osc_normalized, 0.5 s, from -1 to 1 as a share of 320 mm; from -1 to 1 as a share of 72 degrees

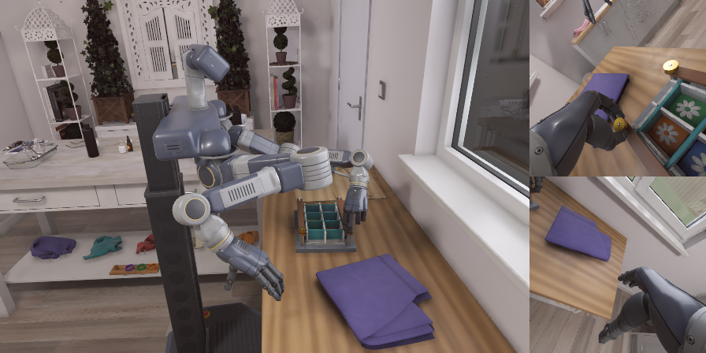R 140 -527 202, 0 0 -100, 96 -27 0, 96, tips 15 -12 123, 21 106 124, 4 106 125, -13 107 122, -28 104 102. L 501 -161 92, -2 -3 -100, 47 88 -4, 19, tips 15 -30 124, 24 -63 126, 6 -64 125, -10 -41 57, -22 -42 51. Base. Camera 113 -1178 755, 10 91 -40, 99 -13 -5

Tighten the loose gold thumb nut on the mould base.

[0.000, 0.000, 0.000, 0.000, 0.000, 0.000, -1.00, 0.000, 0.000, 0.000, 0.000, 0.000, 0.000, 0.000, 0.000, 0.000, 0.000, 0.000, 0.000, 0.000, 0.000, 0.000, -0.002, -0.002, 0.001, -0.003, 0.000, -0.100, 0.92, -0.007, 0.030, 0.013, 0.003, -0.014, 0.004, 0.000, -0.015, 0.004, 0.001, -0.007, -0.004, 0.000, 0.000, 0.000, 0.000, 0.000, 0.000]
